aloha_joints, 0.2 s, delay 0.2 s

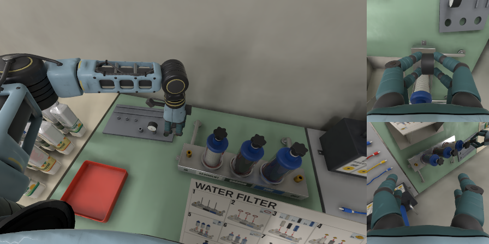R joints 35 106 -20 94 -47 97 115, 375 -436 1254, 12 47 -88, 34 81 48, 112, tips 19 -66 131, 19 66 131, -19 66 131, -19 -66 131. L joints 86 39 -97 104 84 -81 -112, 452 125 1008, 1 0 -100, 100 3 1, 17, tips 18 16 130, 19 -17 131, -19 -17 131, -19 17 131. Torso joints 808. Base. Head 14 53. Camera 125 17 1500, 58 15 -80, 25 -97 0
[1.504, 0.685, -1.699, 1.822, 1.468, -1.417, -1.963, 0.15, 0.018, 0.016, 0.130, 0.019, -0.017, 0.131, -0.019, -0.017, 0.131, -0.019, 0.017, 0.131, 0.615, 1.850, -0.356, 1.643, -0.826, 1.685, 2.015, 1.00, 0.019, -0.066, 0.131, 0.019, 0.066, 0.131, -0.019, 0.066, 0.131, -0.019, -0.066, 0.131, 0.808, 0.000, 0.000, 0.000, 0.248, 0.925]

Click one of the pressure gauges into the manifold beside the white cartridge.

[1.421, 0.531, -1.734, 1.773, 1.388, -1.355, -1.865, 0.02, 0.018, 0.009, 0.128, 0.019, -0.003, 0.126, -0.019, -0.005, 0.126, -0.019, 0.005, 0.126, 0.617, 1.851, -0.359, 1.648, -0.824, 1.681, 2.017, 1.00, 0.019, -0.066, 0.131, 0.019, 0.066, 0.131, -0.019, 0.066, 0.131, -0.019, -0.066, 0.131, 0.809, 0.000, 0.000, 0.000, 0.251, 0.924]
